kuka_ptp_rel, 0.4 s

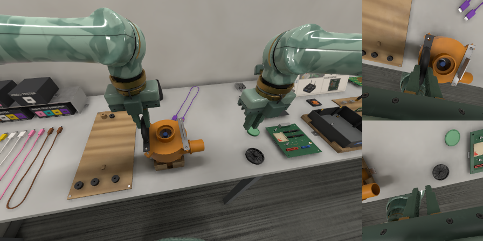R joints 123 49 -106 119 134 -103 90, 441 -210 981, 0 -2 -100, 17 -99 2, 14. L joints 120 33 -98 115 138 -104 122, 431 107 1001, 0 0 -100, 17 -99 0, 13. Torso joints 258. Base. Head 0 48. Camera 179 0 1291, 67 0 -74, 0 -100 0

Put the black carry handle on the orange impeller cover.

R: PTP_REL {A1 0.16, A2 0.00, A3 0.02, A4 0.00, A5 0.16, A6 -0.09, A7 0.03}
L: PTP_REL {A1 -1.85, A2 0.23, A3 0.64, A4 0.44, A5 -1.53, A6 -0.28, A7 0.62}
L: GRIP(6.8)
SET_torso({t1 -0.8})
